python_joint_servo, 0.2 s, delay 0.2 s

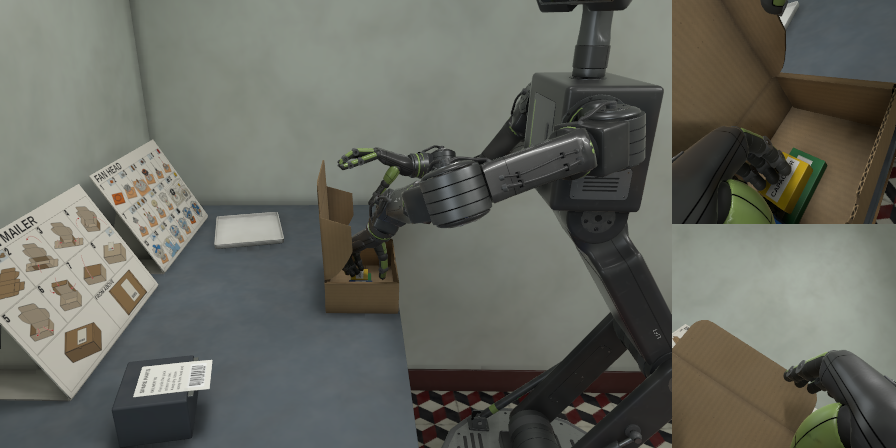R joints 23 34 -49 130 -28 -51 63, 486 -52 244, 77 28 -58, 56 15 82, 96, tips 15 -12 123, 21 104 125, 4 107 125, -13 107 121, -28 104 102. L joints 80 33 -109 104 49 -38 62, 453 26 54, -13 -14 -98, -84 55 4, 50, tips 15 -14 124, 21 -79 125, 4 -79 125, -12 -80 122, -27 -81 109. Torso joints 455. Base. Camera 398 1140 605, 11 -93 -36, -99 -11 -2
right.servo_j([0.409, 0.589, -0.859, 2.270, -0.494, -0.888, 1.106])
right.gripper.move(0.096)
right.move_thumb(0.015, -0.012, 0.123)
right.move_index(0.021, 0.104, 0.125)
right.move_middle(0.004, 0.107, 0.125)
right.move_ring(-0.013, 0.107, 0.121)
right.move_little(-0.028, 0.104, 0.102)
left.servo_j([1.399, 0.581, -1.911, 1.809, 0.859, -0.663, 1.077])
left.gripper.move(0.050)
left.move_thumb(0.015, -0.014, 0.124)
left.move_index(0.021, -0.079, 0.125)
left.move_middle(0.004, -0.079, 0.125)
left.move_ring(-0.012, -0.080, 0.122)
left.move_little(-0.027, -0.081, 0.109)
torso.move(0.455)
base.move(0.000, 0.000, 0.000)

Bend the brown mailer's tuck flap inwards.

right.servo_j([0.479, 0.475, -0.790, 1.988, -0.680, -0.623, 1.220])
right.move_index(0.021, 0.105, 0.124)
right.move_middle(0.004, 0.106, 0.125)
right.move_ring(-0.012, 0.108, 0.121)
right.move_little(-0.029, 0.105, 0.102)
left.servo_j([1.386, 0.561, -1.940, 1.771, 0.924, -0.650, 1.044])
left.gripper.move(0.057)
left.move_thumb(0.015, -0.015, 0.124)
left.move_index(0.021, -0.079, 0.126)
left.move_middle(0.004, -0.092, 0.129)
left.move_ring(-0.013, -0.081, 0.122)
torso.move(0.454)
